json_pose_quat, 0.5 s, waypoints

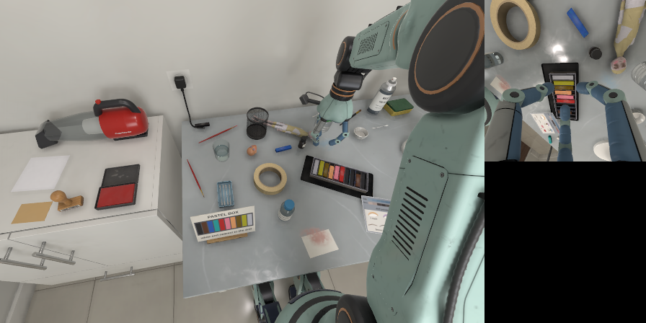R 433 -131 129, -16 7 -99, 42 -90 -13, 41, tips 0 -29 146, 25 14 147, -25 14 146. Base. Head -10 56. Camera 53 198 635, 55 -10 -83, -17 -98 0
{"arm": {"position": [0.433, -0.131, 0.129], "rotation": [0.050, -0.972, -0.219, 0.069], "gripper": 0.041, "thumb": [0.000, -0.029, 0.146], "index": [0.025, 0.014, 0.147], "middle": [-0.025, 0.014, 0.146]}, "base": [0.000, 0.000, 0.000], "head": [-0.176, 0.976]}

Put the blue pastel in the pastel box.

{"arm": {"position": [0.481, -0.088, 0.125], "rotation": [0.036, -0.852, -0.522, 0.022], "gripper": 0.042, "index": [0.025, 0.015, 0.147]}}
